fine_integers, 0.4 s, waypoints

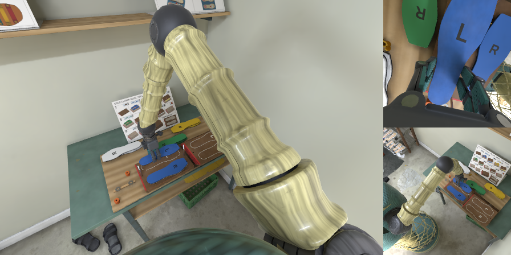R 741 -88 96, 0 0 -100, -99 -15 0, 57. Base. Camera 125 -37 844, 67 -32 -67, -43 -90 0
74147,-8790,9636,23831,-20428,-37,5719,0,0,0

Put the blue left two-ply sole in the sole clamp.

74129,-8766,5538,23759,-20547,91,5287,7,0,6
